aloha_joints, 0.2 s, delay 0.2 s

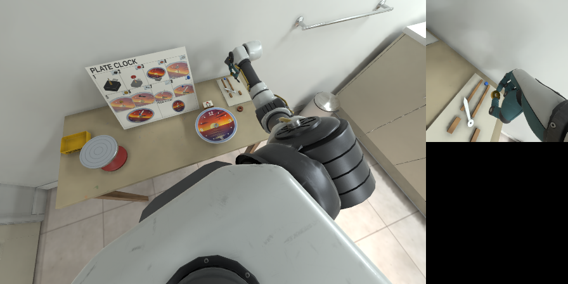R joints 28 36 69 31 -62 -1, 549 -532 924, 1 -3 -100, 98 -21 2, 8, tips 18 30 107, 18 62 108, 7 44 64, -10 41 57, -21 41 52. Torso joints 424. Base. Head -35 65. Camera 44 -41 1505, 34 -24 -91, -57 -82 0
[0.485, 0.624, 1.200, 0.534, -1.078, -0.014, 0.09, 0.018, 0.030, 0.107, 0.018, 0.062, 0.108, 0.007, 0.044, 0.064, -0.010, 0.041, 0.057, -0.021, 0.041, 0.052, 0.424, 0.000, 0.000, 0.000, -0.610, 1.133]

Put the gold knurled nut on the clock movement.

[0.376, 0.667, 1.417, 0.756, -1.130, -0.347, 0.00, 0.017, 0.034, 0.104, 0.019, 0.055, 0.104, 0.007, 0.044, 0.063, -0.010, 0.043, 0.056, -0.021, 0.041, 0.051, 0.424, 0.000, 0.000, 0.000, -0.607, 1.131]
